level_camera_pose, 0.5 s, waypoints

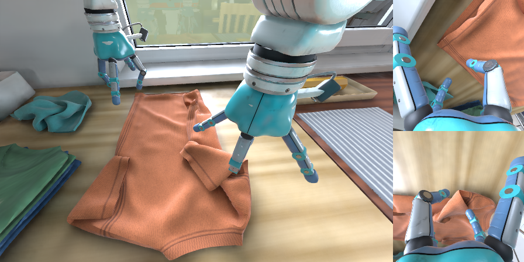R 80 197 146, -1 100 -1, -54 -1 -84, 48, tips 0 -31 123, 96 0 108, 0 30 123, -93 0 111. L -190 185 361, -1 100 0, 99 1 13, 43, tips 0 28 123, 96 0 109, 0 -28 123, -96 0 109. Base. Head -8 45. Camera 254, 0 71 71, 100 0 0
R520549286499600499446499416048t500500500i500500500m500500500r500500500 L453546340499600500599501513043t500500500i500500500m500500500r500500500 B500500500 E500500

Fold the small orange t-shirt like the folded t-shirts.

R521558288499600500452499412046r497500497 L453546340499600500599501513044t500499500 E499500
